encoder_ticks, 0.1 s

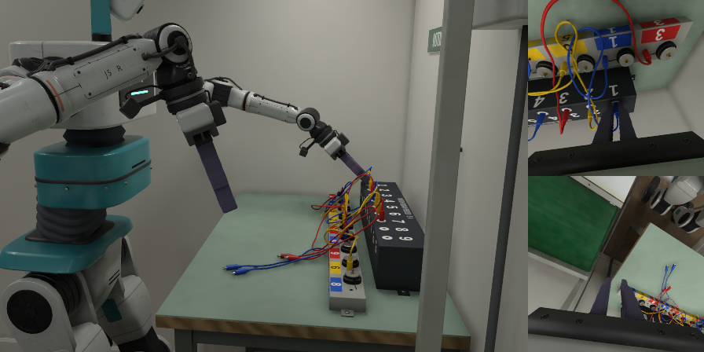R joints 60 75 -40 132 87 -93 33, 397 -288 1029, 32 12 -94, -34 94 0, 22. L joints 74 60 -88 70 73 -32 19, 688 469 899, 71 0 -70, 0 100 0, 11. Torso joints 377. Base. Camera 551 -1053 1251, -12 97 -22, 99 12 1
2725,2904,1588,3551,3036,990,2423,22,2887,2735,1049,2847,2877,1686,2260,11,377,0,0,2048

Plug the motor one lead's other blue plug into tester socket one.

2725,2903,1588,3551,3035,990,2423,22,2888,2733,1050,2844,2884,1679,2253,22,377,0,0,2048
